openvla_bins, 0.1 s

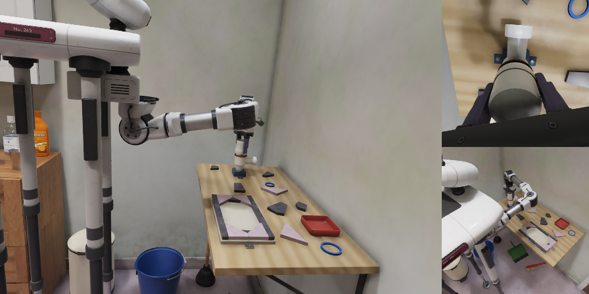R 100 10 1371, -9 97 24, 42 25 -87, 57. Base. Camera 463, 9 -97 -24

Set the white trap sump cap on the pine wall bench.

128 128 128 131 91 119 110 128 128 128
